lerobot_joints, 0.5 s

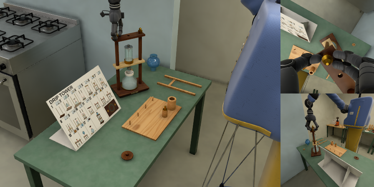R joints 126 18 -146 86 -49 37 -136, 899 -213 392, -1 0 -100, 35 -94 0, 28, tips 0 -26 159, 15 24 160, -15 24 160. Torso joints 747. Base. Camera 11 1191 1136, 38 -73 -57, -89 -46 0
{"j1.pos": 125.6, "j2.pos": 17.6, "j3.pos": -146.4, "j4.pos": 85.7, "j5.pos": -48.6, "j6.pos": 36.6, "j7.pos": -135.9, "grip.pos": 18, "thumb_x.pos": 0.0, "thumb_y.pos": -26.1, "thumb_z.pos": 158.9, "index_x.pos": 15.2, "index_y.pos": 24.2, "index_z.pos": 159.9, "middle_x.pos": -15.2, "middle_y.pos": 24.5, "middle_z.pos": 159.8, "t1.pos": 746.9, "forward.pos": 0.0, "left.pos": 0.0, "turn_left.pos": 0.0}

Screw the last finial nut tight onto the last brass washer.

{"j1.pos": 125.7, "j2.pos": 17.6, "j3.pos": -146.6, "j4.pos": 85.7, "j5.pos": -48.2, "j6.pos": 36.9, "j7.pos": -150.7, "grip.pos": 18, "thumb_x.pos": 0.0, "thumb_y.pos": -26.0, "thumb_z.pos": 158.9, "index_x.pos": 15.2, "index_y.pos": 24.5, "index_z.pos": 160.0, "middle_x.pos": -15.2, "middle_y.pos": 24.9, "middle_z.pos": 159.7, "t1.pos": 746.9, "forward.pos": 0.0, "left.pos": 0.0, "turn_left.pos": 0.0}
